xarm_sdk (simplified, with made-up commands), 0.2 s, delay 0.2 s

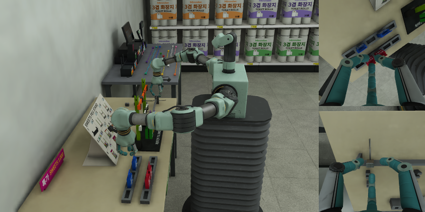R 508 -541 105, 0 1 -100, 45 89 0, 45, tips 0 -30 146, 26 15 147, -26 15 146. L 489 391 212, 2 -31 -95, 6 -95 31, 16, tips 0 16 147, 14 -8 147, -14 -8 147. Base. Camera 118 1583 1052, 16 -89 -44, -99 -16 -3
right.set_servo_cartesian([508.2, -540.8, 104.9, 179.8, -0.3, 153.2])
right.set_gripper_position(267)
right.move_thumb(0.0, -30.2, 146.5)
right.move_index(26.4, 14.8, 146.7)
right.move_middle(-26.5, 15.3, 146.3)
left.set_servo_cartesian([489.4, 390.8, 212.1, 161.7, 0.0, 3.4])
left.set_gripper_position(93)
left.move_thumb(0.0, 15.9, 146.8)
left.move_index(13.7, -7.8, 146.9)
left.move_middle(-13.5, -8.0, 146.7)
base.move(0.0, 0.0, 0.0)

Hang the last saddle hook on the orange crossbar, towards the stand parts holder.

right.set_servo_cartesian([511.8, -548.5, 101.1, 179.8, -0.1, 153.1])
right.set_gripper_position(268)
right.move_thumb(0.0, -30.7, 146.4)
right.move_index(26.6, 15.3, 146.5)
right.move_middle(-26.6, 15.4, 147.0)
left.set_servo_cartesian([489.2, 391.0, 212.2, 161.6, 0.0, 3.4])
left.set_gripper_position(92)
left.move_thumb(0.0, 15.9, 147.0)
left.move_index(13.9, -8.1, 146.1)
left.move_middle(-13.7, -8.1, 146.8)
base.move(0.0, 0.1, 0.0)
